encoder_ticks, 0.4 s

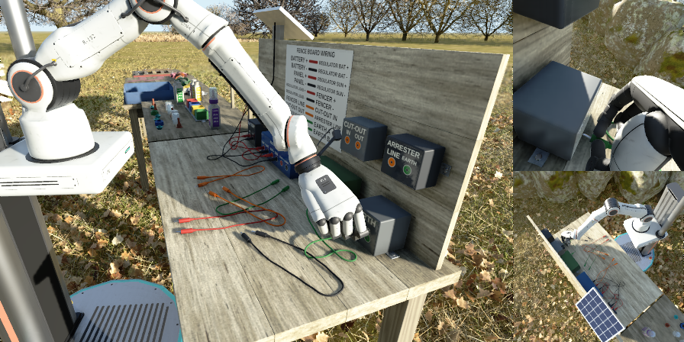R joints 9 53 87 113 -28 -36, 794 -181 28, 32 13 -94, 29 -96 -3, 0, tips 23 52 155, 28 77 157, 9 64 88, -14 61 78, -32 60 71. Torso joints 591. Base. Camera 520 -806 495, 6 91 -42, 100 -7 0
2149,2654,3036,3332,1727,1640,0,23,52,155,28,77,157,9,64,88,-14,61,78,-32,60,71,591,0,0,2048

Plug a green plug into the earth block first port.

2140,2672,3011,3337,1713,1672,0,26,65,148,30,62,147,9,64,89,-14,61,79,-31,59,71,591,0,0,2048
